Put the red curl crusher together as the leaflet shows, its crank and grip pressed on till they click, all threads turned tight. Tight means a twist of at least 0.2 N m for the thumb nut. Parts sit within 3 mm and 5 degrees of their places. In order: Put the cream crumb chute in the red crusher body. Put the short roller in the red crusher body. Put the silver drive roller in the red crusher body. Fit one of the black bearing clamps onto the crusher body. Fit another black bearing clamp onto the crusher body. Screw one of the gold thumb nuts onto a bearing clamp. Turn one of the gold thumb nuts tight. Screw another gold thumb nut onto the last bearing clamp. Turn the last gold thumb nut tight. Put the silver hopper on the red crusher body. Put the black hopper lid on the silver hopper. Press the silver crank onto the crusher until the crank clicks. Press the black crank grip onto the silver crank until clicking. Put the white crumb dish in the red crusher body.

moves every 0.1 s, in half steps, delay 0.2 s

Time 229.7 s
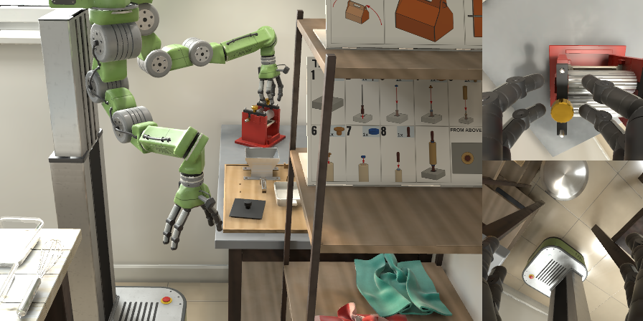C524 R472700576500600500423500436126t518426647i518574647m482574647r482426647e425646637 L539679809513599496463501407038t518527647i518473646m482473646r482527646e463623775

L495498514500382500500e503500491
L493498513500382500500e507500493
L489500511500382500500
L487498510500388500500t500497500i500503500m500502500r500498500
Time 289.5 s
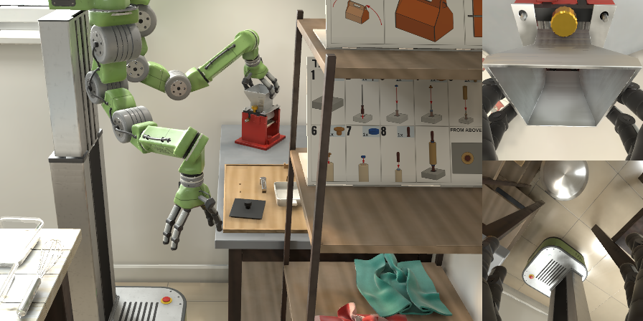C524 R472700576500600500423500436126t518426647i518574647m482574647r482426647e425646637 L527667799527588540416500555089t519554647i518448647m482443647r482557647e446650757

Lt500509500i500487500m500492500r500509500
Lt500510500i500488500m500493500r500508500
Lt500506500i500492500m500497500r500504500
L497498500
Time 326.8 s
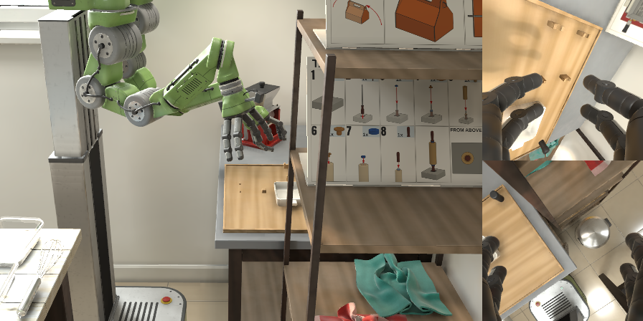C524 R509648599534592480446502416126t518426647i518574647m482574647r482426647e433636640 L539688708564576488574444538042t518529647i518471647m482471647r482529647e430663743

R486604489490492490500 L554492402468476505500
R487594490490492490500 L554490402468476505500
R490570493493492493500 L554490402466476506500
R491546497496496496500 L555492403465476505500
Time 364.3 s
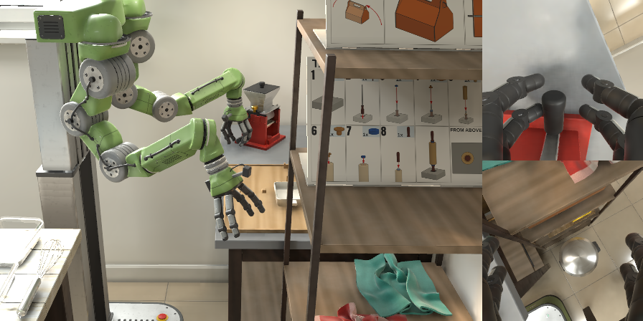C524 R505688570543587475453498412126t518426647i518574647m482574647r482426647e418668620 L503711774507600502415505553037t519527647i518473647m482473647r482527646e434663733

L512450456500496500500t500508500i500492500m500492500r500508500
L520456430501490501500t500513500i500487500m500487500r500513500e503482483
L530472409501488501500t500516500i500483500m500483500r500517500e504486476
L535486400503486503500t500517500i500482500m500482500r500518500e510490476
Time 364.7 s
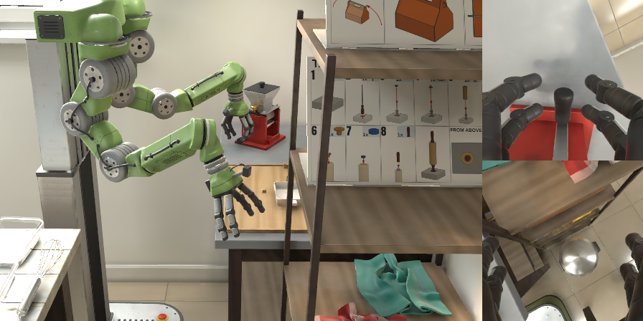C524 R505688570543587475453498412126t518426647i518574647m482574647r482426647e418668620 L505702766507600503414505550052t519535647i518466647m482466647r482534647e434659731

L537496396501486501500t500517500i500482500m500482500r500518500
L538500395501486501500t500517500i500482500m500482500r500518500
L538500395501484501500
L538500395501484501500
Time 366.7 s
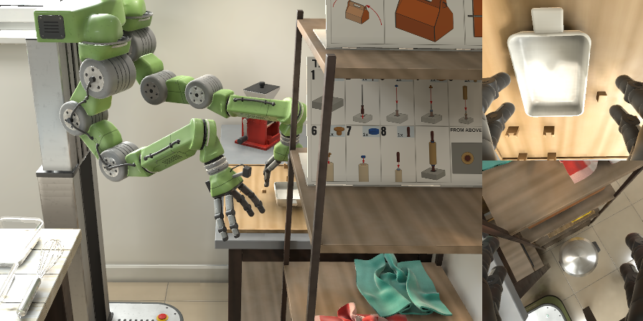C524 R505688570543587475453498412126t518426647i518574647m482574647r482426647e418668620 L543703660499598518400499501109t519563647i518437647m482437647r482563647e476634687

L508498483
Le499526499
hold
hold
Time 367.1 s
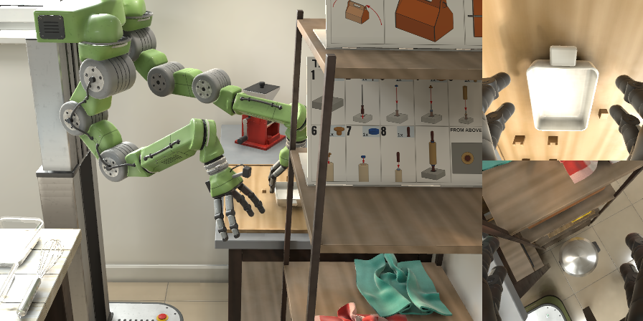C524 R505688570543587475453498412126t518426647i518574647m482574647r482426647e417668620 L545703654499598518400499498109t519563647i518437647m482437647r482563647e480630683

hold
hold
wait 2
L496498504
hold
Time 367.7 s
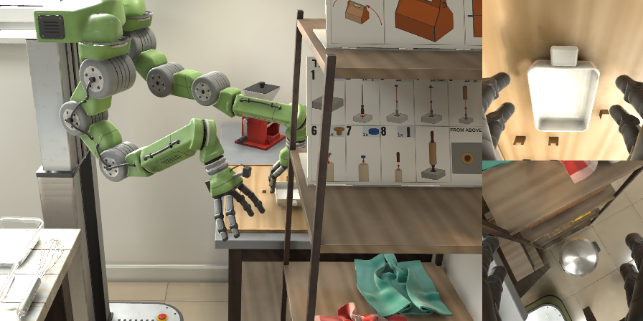C524 R505688570543587475453498412126t518426647i518574647m482574647r482426647e418668620 L546703654499599517400500498109t519563647i518437647m482437647r482563647e480631683

hold
hold
L497514506
L497532511
L496540513
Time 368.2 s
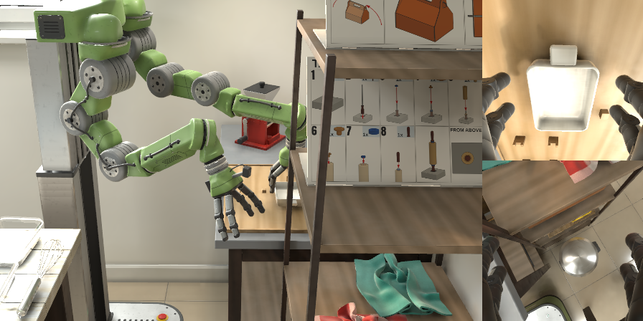C524 R505688570543587475453498412126t518426647i518574647m482574647r482426647e418668620 L545703655499599517400500498109t519563647i518437647m482437647r482563647e480632683

L499536510
L497532509
L497526509
L496516504
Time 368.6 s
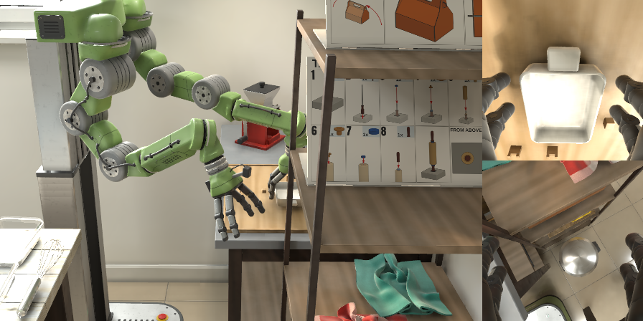C524 R505688570543587475453498412126t518426647i518574647m482574647r482426647e418668620 L545711656499598517400499498109t519563647i518437647m482437647r482563647e480635684

L497504503
hold
Lt500496500i500501500m500502500r500498500
Lt500491500i500507500m500507500r500492500
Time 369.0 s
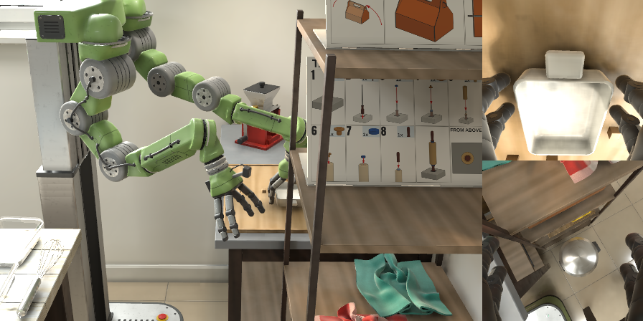C524 R505688570543587475453498412126t518426647i518574647m482574647r482426647e418668620 L545714657499598517400499498109t519563647i518437647m482437647r482563647e480636684

Lt500488500i500510500m500511500r500489500
Li500510500m500511500r500489500
Lt500495500i500509500m500504500r500496500e496512501
Lt500506500i500499500m500499500r500501500
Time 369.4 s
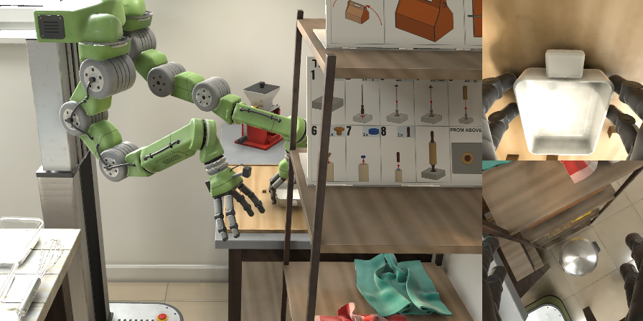C524 R505688570543587475453498412126t518426647i518574647m482574647r482426647e418668620 L545714657499599517400499498089t519552647i518446647m482447647r482553647e480636684

Lt500499500i500511500m500513500r500487500
Lt500487500i500526498m500527498r500472498
Lt500477499i500537495m500538495r500461495
Lt500479499m500536495
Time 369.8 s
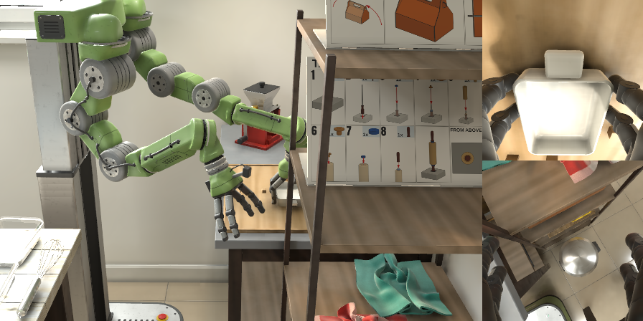C524 R505688570543587475453498412126t518426647i518574647m482574647r482426647e418668620 L545714657499599517400499498085t519552647i518451647m482450647r482552647e480637684

Lm500535495
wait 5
L496496501
hold
hold
hold
L497474503e494500503
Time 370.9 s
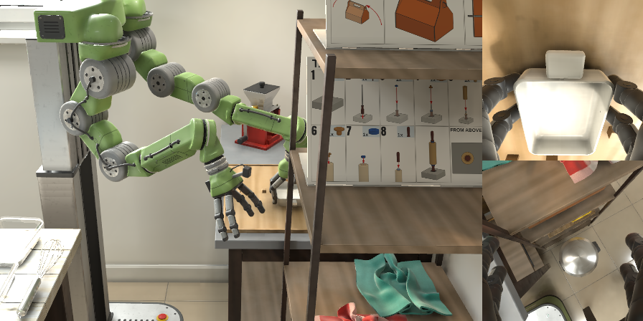C524 R505688570543587475453498412126t518426647i518574647m482574647r482426647e418668620 L545714657499599517400499498085t519552647i518451647m482450647r482552647e480637684

L497452503e494498503
Re504506499 L499446501e496488501
L497458503
L497474503
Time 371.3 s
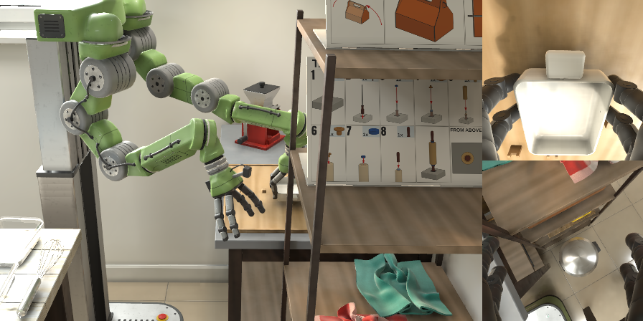C524 R505688570543587475453498412126t518426647i518574647m482574647r482426647e417668620 L545707657500599517400500499085t519552647i518451647m482450647r482552647e479637685

L497488503
hold
hold
L497496503
R497488503e501490499 L497488503e500490500
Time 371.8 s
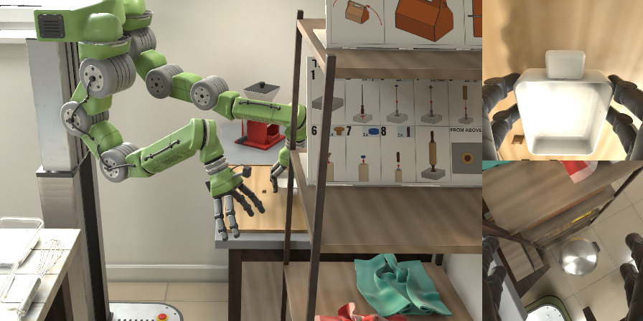C524 R505688570543587475453498412126t518426647i518574647m482574647r482426647e418668620 L545704657499599517400499498085t519552647i518451647m482450647r482552647e479635685

R497474503e501476499 L497474503e500476500
R499456501e504462499 L497456503e500462500
R497446503e506456497 L496444501e500452500
R497446503e506454497 L496446501e501450499
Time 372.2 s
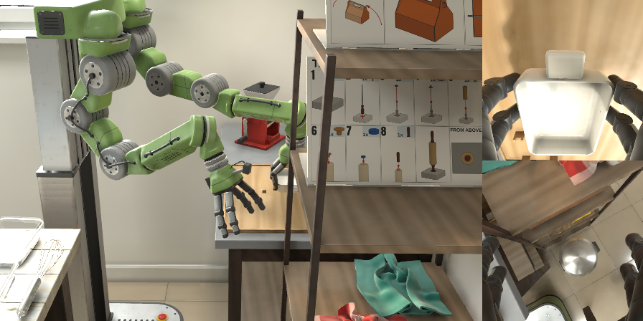C524 R505683570543587475453498412126t518426647i518574647m482574647r482426647e418664620 L545699657499599517400499498085t519552647i518451647m482450647r482552647e479631685

R497452500e503454497 L497452503e501452499
R497456500e501456499 L497454503e501454499
R499454501e501456499 L499452501e501454499
R497458503e500458500 L497458503e501456499
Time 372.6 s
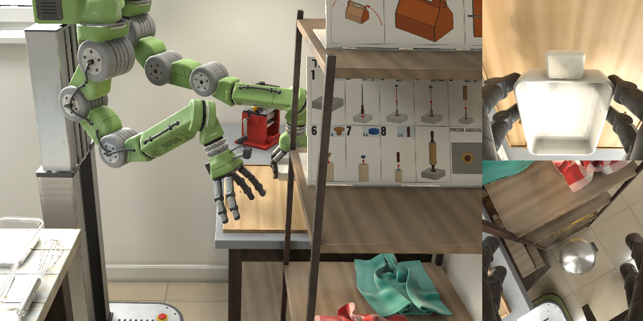C524 R505673570543587475453498412126t518426647i518574647m482574647r482426647e418654620 L545689657499599517400500498085t519552647i518451647m482450647r482552647e479622685

R497470503e499464501 L497470503e501462499
Re497478503 Le501476499
hold
hold
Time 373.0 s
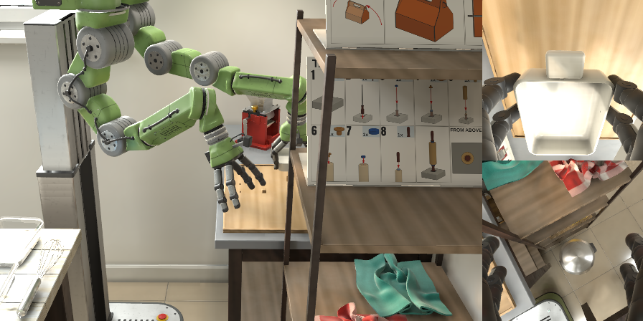C524 R505667570543587475453498412126t518426647i518574647m482574647r482426647e418647620 L545683657499599517400500498085t519552647i518451647m482450647r482552647e479615685

hold
hold
L487476507497506494500
L475452515493514490500
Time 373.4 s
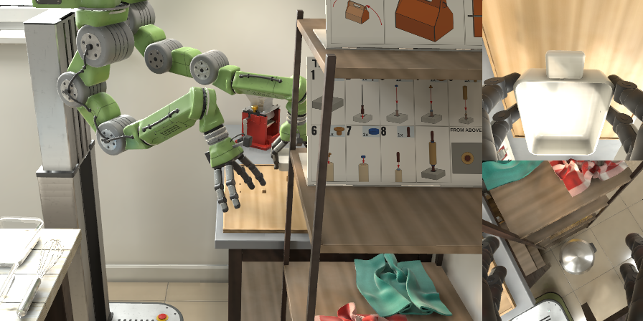C524 R505667570543587475453498412126t518426647i518574647m482574647r482426647e418647620 L545683657499599517400500498085t519552647i518451647m482450647r482552647e479615685

L461426520488522486500
L452410526487528485500
L448400533487532482500
L447404540488532480500
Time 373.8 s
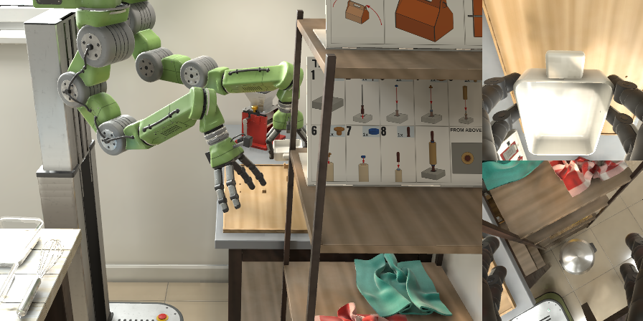C524 R505667570543587475453498412126t518426647i518574647m482574647r482426647e418647620 L539670660511599509401510512085t519552647i518451647m482450647r482552647e466622692

Re501498499 L447414555493532482500e436524549
L446428573495530482500
L449450590498530482500
L449468601503530480500
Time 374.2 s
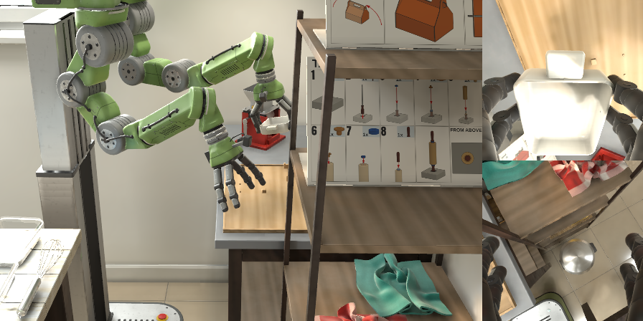C524 R505667570543587476453498412126t518426647i518574647m482574647r482426647e418647620 L529653670526596498409526533085t519552647i518451647m482450647r482552647e452628703

L452484610507528482500
L455492612512526481500
L459498611515526481500
L458502610518526484500
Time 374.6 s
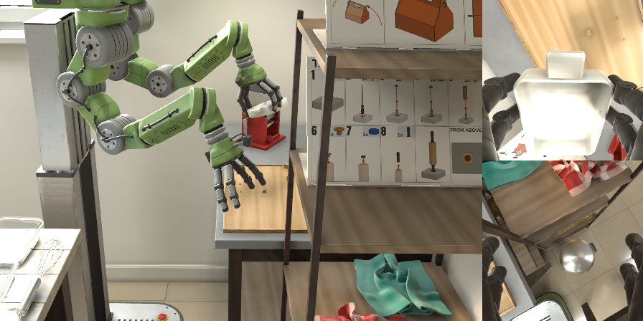C524 R505667570543587475453498412126t518426647i518574647m482574647r482426647e418647620 L520648691539592494422537551085t519552647i518451647m482450647r482552647e436636715

L458502610521524487500
L458502610525522488500
L459500611528520491500
L459500611530520492500
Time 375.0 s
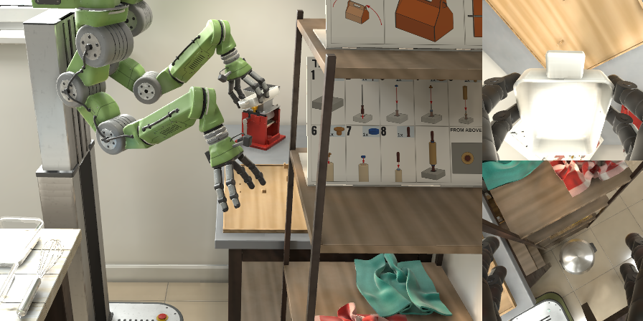C524 R505667570543587475453498412126t518426647i518574647m482574647r482426647e418647620 L513648714549587498437537569085t519552647i518451647m482450647r482552647e424644721

L459500608531518497500
L459502608534518499500
L458500610535518504500
L459500611533518507500
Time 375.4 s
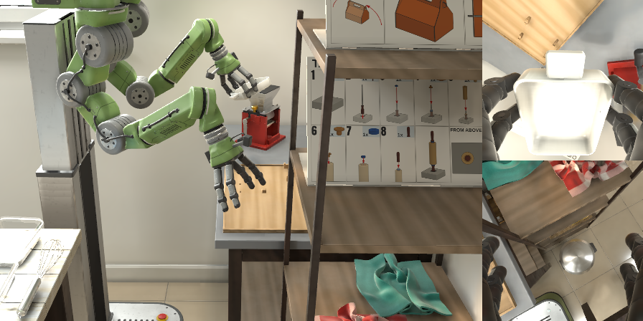C524 R505667570543587475453498412126t518426647i518574647m482574647r482426647e418647620 L505648736553585509449523583085t519552647i518451647m482450647r482552647e417648722

L459500611531516511500
L461500610531516514500
L461498610530518518500
L461500610529518519500
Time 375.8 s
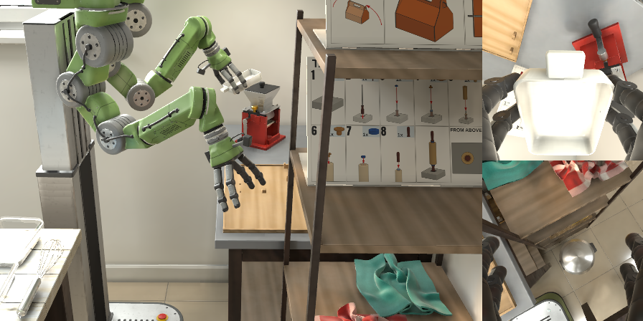C524 R505667570543587475453498412126t518426647i518574647m482574647r482426647e418647620 L498648759549585520460501592085t519552647i518451647m482450647r482552647e417649723

L459498611524518521500
L461500610520518522500
Re500502500 L461500612516520524500e527476541
Re500504500 L464506612513522524500e525474546
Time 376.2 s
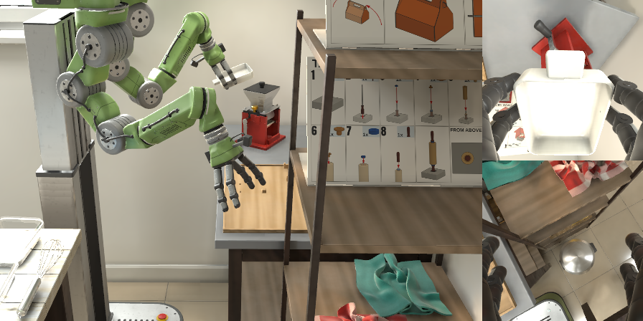C524 R505667570543587475453498412126t518426647i518574647m482574647r482426647e418647620 L490648781541587528474481595085t519552647i518451647m482450647r482552647e423648729

L468522608510522524500
L473542602506524523500
L483564589500526520500
L494582572496526518500
